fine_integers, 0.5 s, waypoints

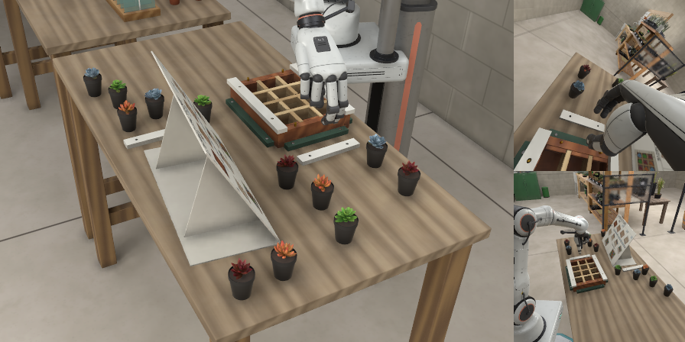R 230 594 110, 1 0 -100, -15 99 0, 52, tips 22 29 177, 33 103 178, 9 103 178, -14 57 94, -31 56 84. Base. Camera 580 1884 914, -11 -79 -60, -99 13 1
23003,59410,11019,-2300,31213,-16,5212,2163,2938,17694,3346,10260,17769,877,10300,17795,-1389,5739,9382,-3065,5587,8424,0,0,0

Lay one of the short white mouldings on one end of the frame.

22069,62605,5044,-5845,30811,86,5168,2174,2905,17693,3349,10224,17770,874,10306,17791,-1391,5745,9359,-3050,5590,8402,-15,0,0
